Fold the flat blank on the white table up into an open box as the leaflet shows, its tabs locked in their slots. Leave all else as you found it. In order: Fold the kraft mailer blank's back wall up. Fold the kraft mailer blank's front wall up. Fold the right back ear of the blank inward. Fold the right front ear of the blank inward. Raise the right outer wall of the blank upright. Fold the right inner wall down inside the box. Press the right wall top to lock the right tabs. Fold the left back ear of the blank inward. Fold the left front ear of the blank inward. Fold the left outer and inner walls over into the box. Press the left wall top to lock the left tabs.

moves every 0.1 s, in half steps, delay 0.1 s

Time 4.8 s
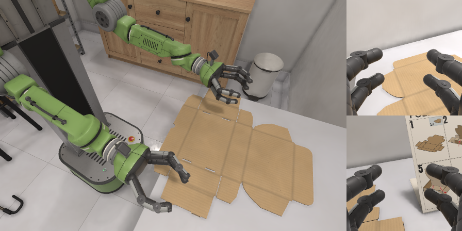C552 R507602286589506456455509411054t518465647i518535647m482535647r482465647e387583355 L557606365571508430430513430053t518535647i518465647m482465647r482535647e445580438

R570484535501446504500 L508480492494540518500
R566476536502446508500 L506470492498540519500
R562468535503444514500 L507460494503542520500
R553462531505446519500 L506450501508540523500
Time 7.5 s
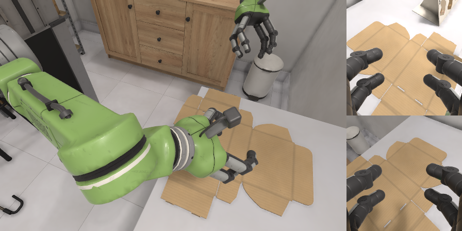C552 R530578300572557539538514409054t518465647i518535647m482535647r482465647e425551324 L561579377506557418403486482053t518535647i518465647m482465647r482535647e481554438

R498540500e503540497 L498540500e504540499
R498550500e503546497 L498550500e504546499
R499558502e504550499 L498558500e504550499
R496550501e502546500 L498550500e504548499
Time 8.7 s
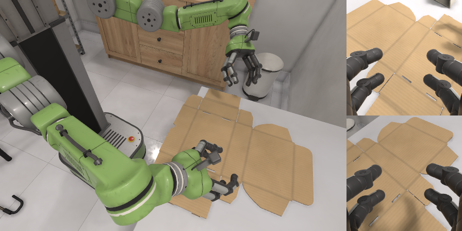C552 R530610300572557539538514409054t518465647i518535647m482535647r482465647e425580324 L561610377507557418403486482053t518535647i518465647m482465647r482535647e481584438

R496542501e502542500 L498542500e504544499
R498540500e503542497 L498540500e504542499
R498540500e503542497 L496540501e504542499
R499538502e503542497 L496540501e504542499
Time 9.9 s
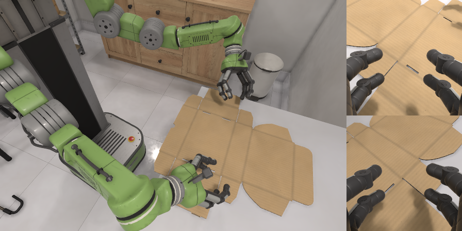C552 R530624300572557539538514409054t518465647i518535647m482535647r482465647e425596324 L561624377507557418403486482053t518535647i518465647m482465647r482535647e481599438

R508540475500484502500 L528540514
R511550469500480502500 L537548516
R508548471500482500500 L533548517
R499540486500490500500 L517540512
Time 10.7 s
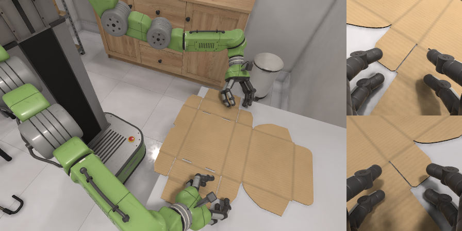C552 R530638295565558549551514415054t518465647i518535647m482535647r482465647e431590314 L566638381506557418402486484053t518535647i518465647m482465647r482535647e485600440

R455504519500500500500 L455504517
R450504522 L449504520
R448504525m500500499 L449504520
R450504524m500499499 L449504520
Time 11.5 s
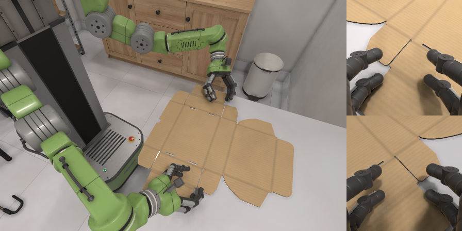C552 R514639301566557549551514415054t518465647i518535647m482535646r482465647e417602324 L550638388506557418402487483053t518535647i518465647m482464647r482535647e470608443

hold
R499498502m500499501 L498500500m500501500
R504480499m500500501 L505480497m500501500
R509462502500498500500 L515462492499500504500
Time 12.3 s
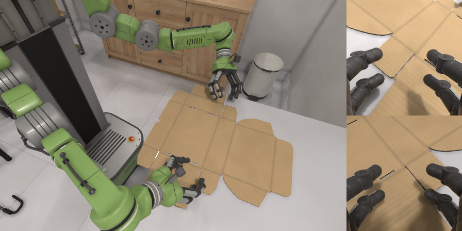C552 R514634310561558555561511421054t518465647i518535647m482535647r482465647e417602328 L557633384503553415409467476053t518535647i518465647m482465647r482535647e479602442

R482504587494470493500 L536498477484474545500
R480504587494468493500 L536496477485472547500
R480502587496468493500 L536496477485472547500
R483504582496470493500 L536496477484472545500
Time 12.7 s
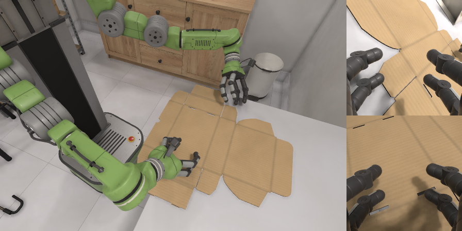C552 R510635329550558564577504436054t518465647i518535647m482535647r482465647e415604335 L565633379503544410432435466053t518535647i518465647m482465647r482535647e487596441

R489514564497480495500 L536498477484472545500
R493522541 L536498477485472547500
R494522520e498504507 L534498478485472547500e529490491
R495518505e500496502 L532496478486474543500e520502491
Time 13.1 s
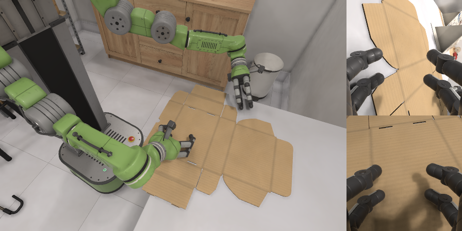C552 R508639341545558568584500445054t518465647i518535647m482535647r482465647e414606339 L574632374508533406471411466053t518535647i518465647m482465647r482535647e494592439

R498510500 L519498485492484527500e511504493
Rm500501500
L500500498500498500500
hold
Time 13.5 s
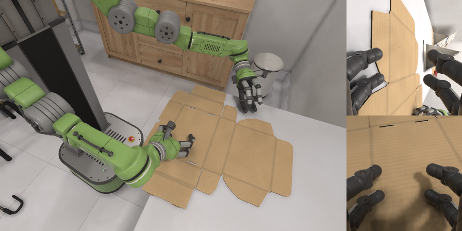C552 R508639341545557568584500445054t518465647i518535647m482534646r482465646e414606339 L577632372511531405484407468053t518535647i518465647m482465647r482535647e496593438

R496510501500500498500
R492508502495500489500 L498500500
R489508505489500478500 L498502500
R487508505487500470500m500502501r500500501 L496504501
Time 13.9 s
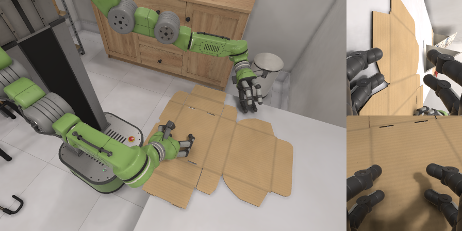C552 R508639341548556567583494445054t518465647i518535647m482535646r482465646e411608341 L577632372511531405484407468053t518535647i518465647m482465647r482535647e496593438

R488508503487500472500 L495504497
R492508502491500481500 L495502479
L492500459
L490500449
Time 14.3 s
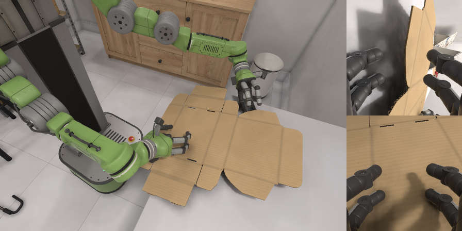C552 R506639342557552563581476446054t518465647i518535647m482535647r482466646e405612343 L576633369511531405484407468053t518535647i518465647m482465647r482535647e495594436

Rm500501500 L487498447
Rr500499501 L487498447
R500510500500500502500 L488498451
R501512498504500507500 L491498471501502496500
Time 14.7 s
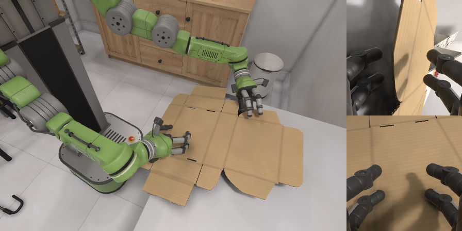C552 R506639342557552564581477446054t518465647i518535647m482535647r482465646e406612343 L574633356511531406484407468053t518535647i518465647m482465647r482535647e494594431

R503516497506500515500 L494498491500504492500
R504518499507500521500r500499501 L494500499500506490500
R504520499507500521500r500499501 L494500499502506489500m500499499
R503524497507500521500 L494500499502506489500
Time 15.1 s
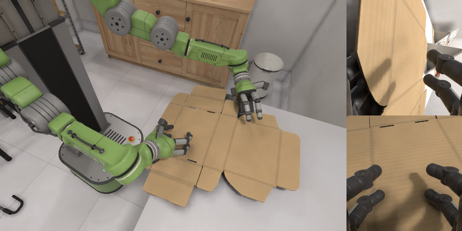C552 R507639342551555566583488446054t518465647i518535647m482535646r482465647e411608340 L573633355510530405477408468054t518535647i518465647m482465647r482535647e494595431

R503526497507500521500 L492498500501506487500
R500526500506502515500 L486492501502510481500
R496526501502502508500m500503501 L478484503501514477500i500502499
Rm500504501 L475480506500516475500i500503499
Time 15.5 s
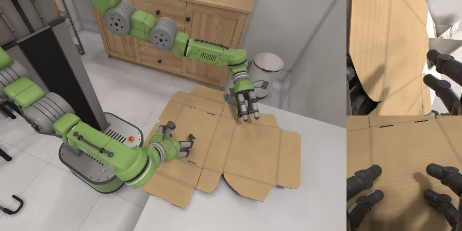C552 R508639341545557569584499445054t518465647i518535647m482533646r482463647e415606338 L570632356507531405464412469056t518535647i518462647m482464646r482535647e492596431

L473480507502516473500i500504499
Rm500505502r500501501 L474478504502516473500i500505500m500502501
Rr500502501 L474480504502516475500i500506500
Rm500506502 L475484506500514475500m500503501
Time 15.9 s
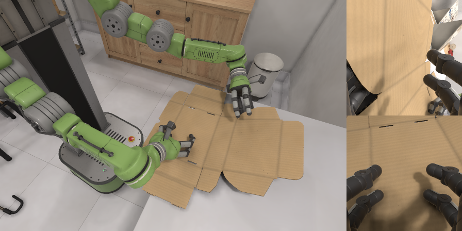C552 R508639341546557568584498446054t518465647i518535647m482533646r482463647e414606338 L565628357502531405444421473057t518535647i518462647m482463647r482535647e488599433

Rr500502500 L475492506500514473500i500507499m500504500
Rm500507502 L475494506500516473500m500504499
Rr500503500 L475496506500516475500i500507499m500504499
Rm500507502 L475496506500516475500
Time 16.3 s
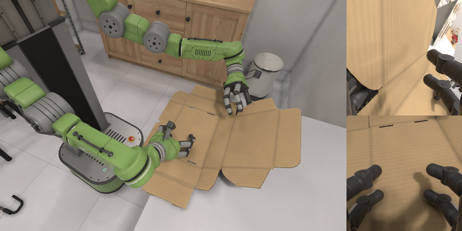C552 R508639341546557568584498445054t518465647i518535647m482533646r482464647e414606338 L559626359498531405427434480055t518535647i518464646m482464647r482535647e485601434

Rm500508502 L477496506502514473500
L477500506500514473500m500503499
Rm500508501r500503500 L479502505500514475500i500505500
Rm500508501r500503500 L479504505501514477500m500503499
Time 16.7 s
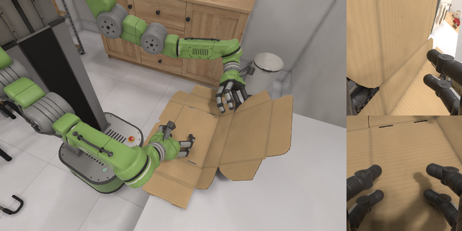C552 R508639341546557568584499445054t518465647i518535647m482534647r482464647e414606338 L554625361495531405414450488053t518535647i518465646m482465647r482535647e482604435

Rm500509501 L479504505500514475500
Rr500503501 L479504505500514475500
Rr500504501 L479506505500516475500i500505500
R496524501 L482510502500518473500
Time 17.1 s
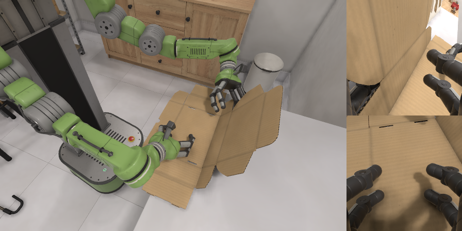C552 R508639341546557568584499445054t518465647i518535647m482534646r482465646e414606338 L550626363491533406405469499054t518535647i518465646m482465646r482535647e480606436

Rm500509502 L485514499502520473500
L487516497504520472500
L487516497503520470500
Rm500510502 L487516497503522470500m500499501
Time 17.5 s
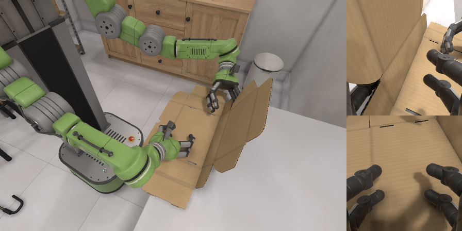C552 R508639341546557568583499445054t518465647i518535647m482534646r482465647e414606338 L548629364486536408401487510054t518535647i518465647m482467646r482535647e481606435

L485516497503522470500m500498501
Rr500503500 L487516497503522470500
L485518497504520472500m500499500
L480528501504512483500
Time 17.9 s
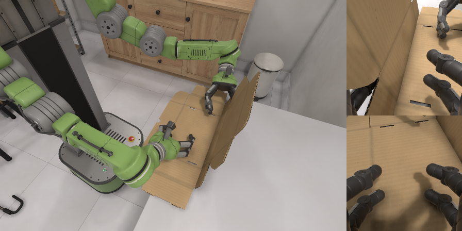C552 R508639341546557568583499445054t518465647i518535647m482535647r482465647e414606339 L545633365480540411404510526054t518535647i518465647m482466647r482535647e482606435

L476540504
Rr500503500 L484548502
Rm500509501 L494548499502500500500
Rr500502500 L496538499
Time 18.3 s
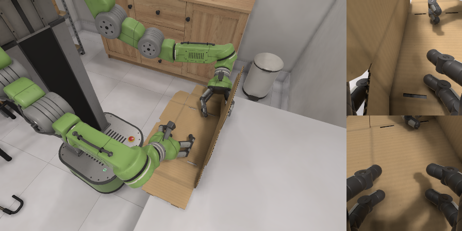C552 R508639341546557568583500445054t518465647i518535647m482536647r482466647e414606338 L542638365480541411405513528054t518535647i518465647m482465647r482536646e480608435

hold
Rm500506501r500499500
Lr500501501
R500518500m500505500r500498500
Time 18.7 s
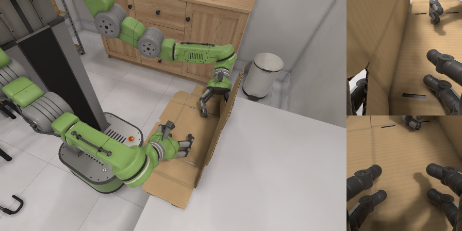C552 R508639341546557568583499444054t518465647i518535647m482538647r482468646e414606339 L542638365479541411405512528054t518535647i518464647m482465647r482534646e480608435

R493490512
R483460531499500502500m500503500r500497501 Lr500501502
R470460555500512500500m500498500
R454488575500526502500m500494500
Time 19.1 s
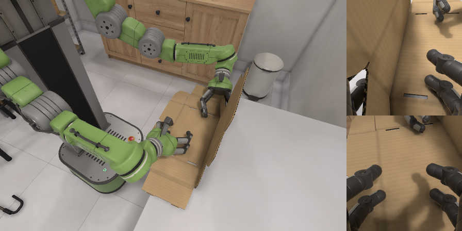C552 R504634348548558566581499441054t518465647i518535647m482541647r482465647e408607344 L542638365479541411405511528054t518535647i518465647m482465647r482537646e481608435

R448506584502532501500 L492538502i500506499
R448508584502532500500 Lr500499502
R448510582502532500500m500497500
R450510582502532500500
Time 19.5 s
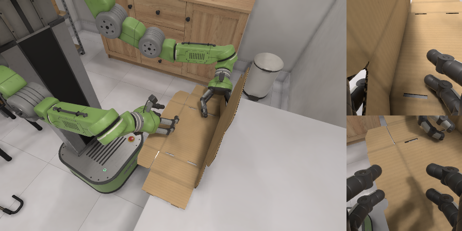C552 R492635365562558552564500423054t518465647i518535647m482536647r482465647e383612359 L542638365479541411405511528054t518535647i518465647m482465647r482535646e481608435

R450510582502532500500
R453518577502530500500
R471550552502528500500 Lr500499502
R492588527500524500500
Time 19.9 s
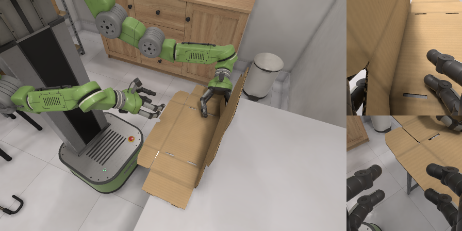C552 R483638380572558539547500412054t518465647i518535647m482535647r482465647e361611361 L542638365479541411405511528054t518535647i518464647m482465647r482535646e481608435

R503606514500522500500 Li500507498
R509602510500522500500 Lr500500502
R528562504500514500500
R547516497 Lr500500502
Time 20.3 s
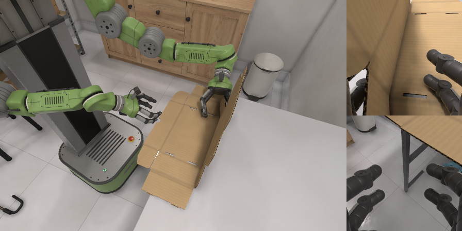C552 R483657383577558527533500405054t518465647i518535647m482535647r482465647e360615358 L542638365479541411405511528054t518535647i518465646m482465647r482535646e481608435

R536466495
R514434497
R513424495 Lr500500502
R526428490 Li500506499
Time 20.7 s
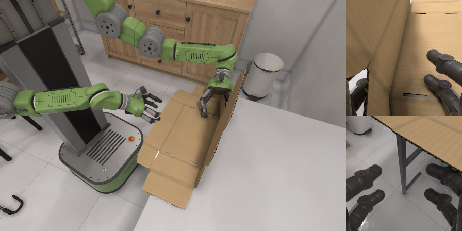C552 R488649382577558526532500405052t518465647i518534647m482535647r482465647e364613359 L542638365478541412405511528054t518535647i518465646m482465647r482535647e481608435

R543438483500500500500 Lr500501502
R551450480
R555456483i500503500
R557458490 Li500506500
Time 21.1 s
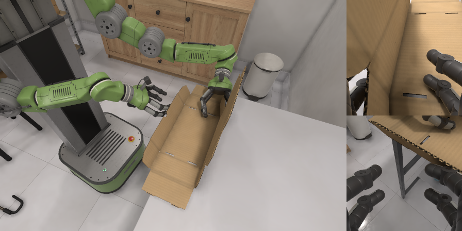C552 R496637380578557526531501405051t518465647i518533647m482535647r482465647e373612360 L542638365478541411405511528054t518535647i518465646m482465647r482535647e481608435

R558460492i500504500
R555466491 Lr500502502
R556488485i500506501
R555508479i500502500m500504500 Lm500499499
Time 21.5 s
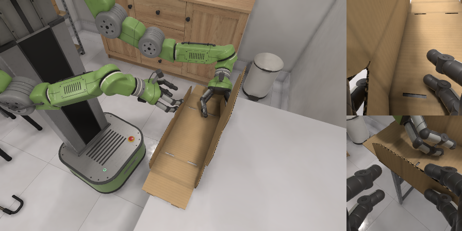C552 R508629378578557526531500405055t518465647i518536647m482530646r482465647e385611360 L542638365479541411405511528054t518535647i518465647m482465647r482534647e481608435

R551524480i500499500
R541532482m500507501
R526526488m500509501 Lr500503502
R511514495m500512503
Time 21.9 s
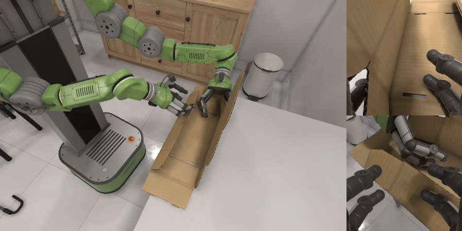C552 R515633375578557526531500405054t518465647i518536647m482526644r482465647e392611360 L542638365479541411405511528054t518535647i518465647m482464646r482534647e481608435

R499502502m500516504 Li500507499m500501501
R487492507m500517504 Lr500504502
R478486509m500517503
R470488513m500514501 L494538499
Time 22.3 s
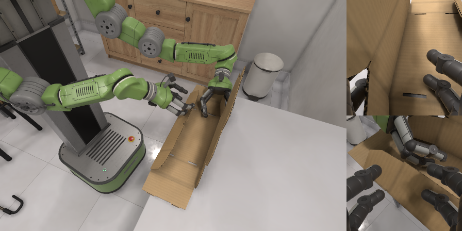C552 R512630376578557526531500405054t518465647i518535647m482536647r482465647e388611360 L542638365479541411405511528053t518535647i518466647m482465647r482535647e481608435

R466494514 Lr500504501
R464500515
R466500514m500504500 Li500505498
R468498514m500501500
